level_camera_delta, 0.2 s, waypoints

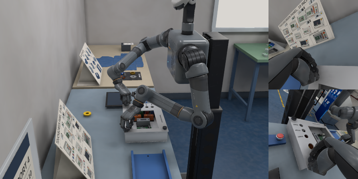R -54 836 1655, -2 100 0, 64 1 -77, 17, tips 16 30 123, 25 65 124, 6 63 124, -13 40 65. L -32 836 1346, 1 100 0, 77 -1 64, 18, tips 18 -29 123, 25 -64 124, 6 -62 124, -13 -41 65. Base. Camera 928, 0 41 91, 100 -1 0

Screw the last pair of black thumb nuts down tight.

R501499499500554500485t503511497i499492498m500496499r500500497 L500499499500554500484t500489497i500505498m500505498r500500497 B500500500
